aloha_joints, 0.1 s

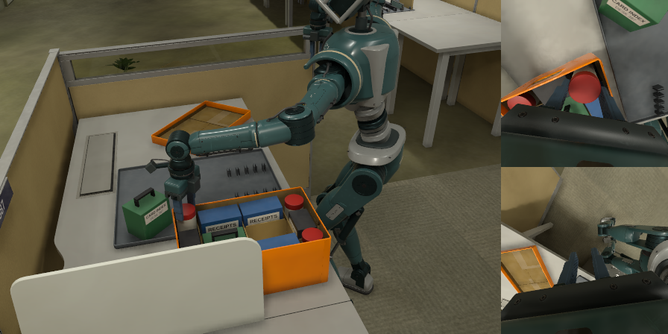R joints 129 76 -106 140 -67 97 -26, 274 -267 319, 1 0 -100, -100 0 -1, 26. L joints 85 98 -93 72 -86 80 -22, 296 688 181, 5 0 -100, 8 -100 0, 54. Torso joints 399. Base. Camera -362 1485 949, 41 -74 -53, -89 -46 -4
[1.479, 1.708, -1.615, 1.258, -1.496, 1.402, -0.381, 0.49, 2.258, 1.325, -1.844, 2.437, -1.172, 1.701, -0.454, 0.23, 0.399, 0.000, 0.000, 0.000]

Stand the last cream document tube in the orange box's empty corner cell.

[1.449, 1.697, -1.652, 1.247, -1.470, 1.340, -0.386, 0.45, 2.258, 1.326, -1.844, 2.437, -1.172, 1.702, -0.454, 0.23, 0.399, 0.000, 0.000, 0.000]
